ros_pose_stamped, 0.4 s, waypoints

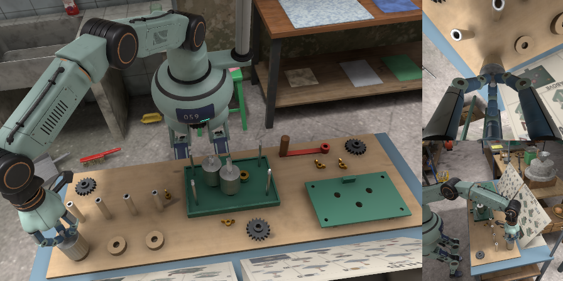R 573 -345 125, 0 0 -100, 87 49 0, 7, tips 0 -11 146, 10 6 146, -10 6 146. Base. Camera 954 20 795, -68 2 -74, 11 99 -8
pose: {position: {x: 0.5728, y: -0.3450, z: 0.1254}, orientation: {x: 0.504, y: 0.864, z: -0.001, w: 0.003}}
gripper: {position: 0.0070}
thumb: {thumb_x: 0.0000, thumb_y: -0.0114, thumb_z: 0.1457}
index: {index_x: 0.0103, index_y: 0.0059, index_z: 0.1460}
middle: {middle_x: -0.0097, middle_y: 0.0056, middle_z: 0.1464}
base: {forward: 0.0000, left: 0.0000, turn_left: 0.000}

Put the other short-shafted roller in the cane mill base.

pose: {position: {x: 0.5707, y: -0.3403, z: 0.1487}, orientation: {x: 0.503, y: 0.864, z: -0.001, w: 0.004}}
gripper: {position: 0.0035}
thumb: {thumb_x: 0.0000, thumb_y: 0.0046, thumb_z: 0.1366}
index: {index_x: -0.0097, index_y: -0.0060, index_z: 0.1320}
middle: {middle_x: 0.0116, middle_y: -0.0065, middle_z: 0.1321}
base: {forward: -0.0001, left: 0.0000, turn_left: 0.000}
